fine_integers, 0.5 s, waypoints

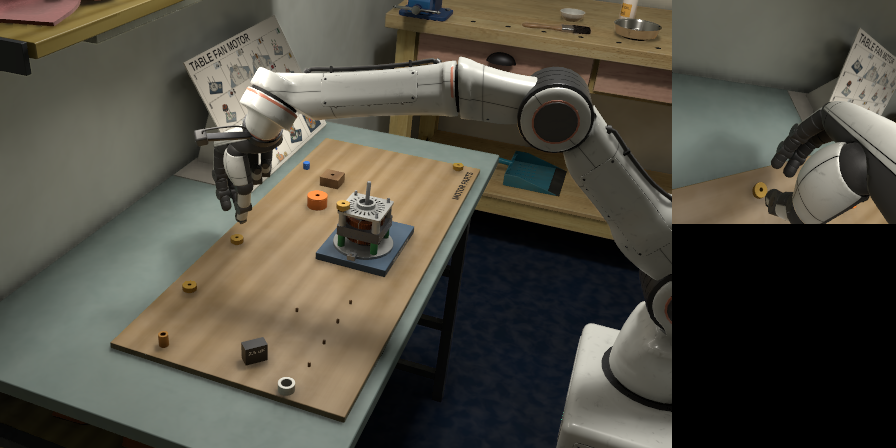R 819 43 92, 1 -1 -100, 73 -68 2, 27, tips 21 42 176, 34 91 178, 9 91 178, -14 57 94, -30 55 84. Base. Camera 213 1103 766, 31 -81 -50, -92 -38 4
81860,4331,9203,28660,12445,72,2750,2093,4217,17610,3363,9104,17773,918,9088,17816,-1376,5699,9410,-3008,5532,8444,0,0,0

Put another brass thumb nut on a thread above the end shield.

81940,4312,4461,28645,12439,53,2362,2093,4467,17710,3363,8805,17873,918,8639,17816,-1382,5714,9419,-3010,5564,8415,0,-4,-4
